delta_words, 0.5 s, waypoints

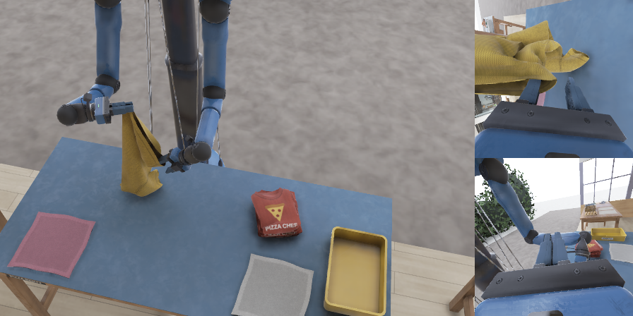R -379 1187 1233, 98 -2 18, 18 0 -98, 6. L -281 1480 1193, -74 65 20, 63 76 -13, 49. Base. Camera 1691, 1 77 64, 100 -1 0

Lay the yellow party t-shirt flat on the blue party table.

R right 0 close 3 L left 3 down 4 away 2 tipaway 1 cw 1 tipleft 4 B500500500
